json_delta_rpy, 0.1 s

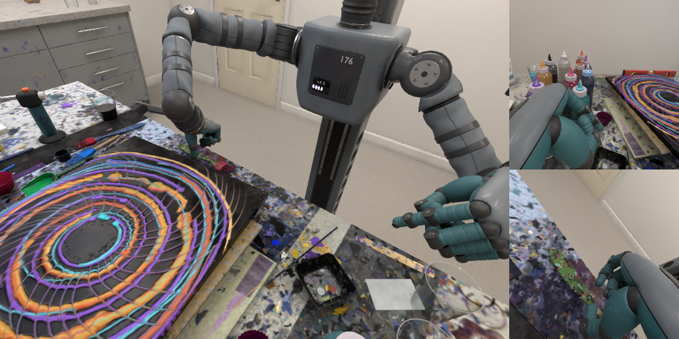R 367 -236 24, 0 -1 -100, -91 -40 0, 15, tips 17 26 106, 17 69 107, 6 43 74, -10 40 66, -21 39 60. L 458 258 199, 28 -69 -66, -96 -13 -26, 0, tips 21 -44 80, 17 -48 125, 6 -43 75, -10 -40 66, -22 -39 60. Camera 745 226 463, -61 -45 -65, -60 80 3

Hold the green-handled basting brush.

{"right": {"position": {"x": 0.0, "y": -0.2, "z": -3.7}, "rotation": {"roll": 0.1, "pitch": -0.1, "yaw": -0.2}}}
